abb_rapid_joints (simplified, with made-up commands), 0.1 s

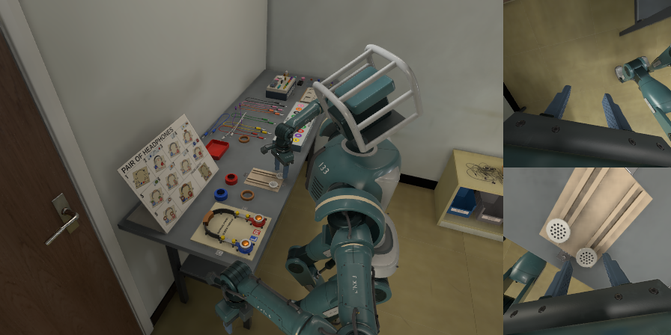R joints 60 85 -78 139 -105 80 16, 278 -302 39, 1 0 -100, 64 -77 0, 54. L joints 73 96 -83 127 84 -80 -4, 304 400 66, 1 1 -100, -59 -81 -1, 57. Torso joints 345. Base. Camera 177 812 950, 16 -76 -62, -98 -20 0
T_ROB_R: MoveAbsJ [60.5,84.7,-78.0,139.4,-105.3,80.4,15.7], v10, fine, tool0;
T_ROB_R: g_MoveTo 54.5;
T_ROB_L: MoveAbsJ [72.5,95.6,-83.3,127.2,84.3,-80.2,-3.5], v10, fine, tool0;
T_ROB_L: g_MoveTo 56.9;
Set_torso [345.3];
Set_base [0.0,0.0,0.0];

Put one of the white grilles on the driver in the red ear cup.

T_ROB_R: MoveAbsJ [60.1,84.1,-78.3,139.2,-105.9,80.2,16.8], v30, fine, tool0;
Set_base [0.1,-0.1,0.0];
